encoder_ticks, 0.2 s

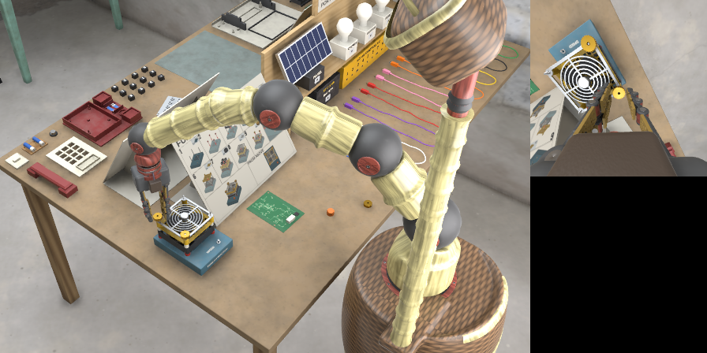R joints -17 42 23 62 0 54 -136, 733 217 939, 0 0 -100, 45 89 0, 31. Torso joints 274. Base. Camera -290 1011 2323, 44 -56 -70, -78 -62 0
1853,2524,2305,2748,2047,2659,504,31,274,0,0,2048

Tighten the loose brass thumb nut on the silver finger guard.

1853,2524,2304,2748,2046,2660,220,19,274,0,0,2048
